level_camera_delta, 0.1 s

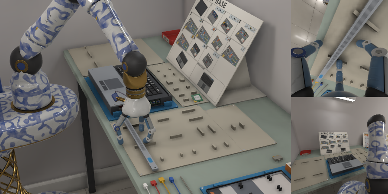R -50 825 1311, 0 100 -1, 94 0 33, 80, tips 0 -56 147, 49 28 147, -27 15 143. Base. Camera 832, -1 46 89, 100 3 0

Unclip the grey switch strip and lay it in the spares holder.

R503509497501500501538t500498500i501500500m453527499 B500500500
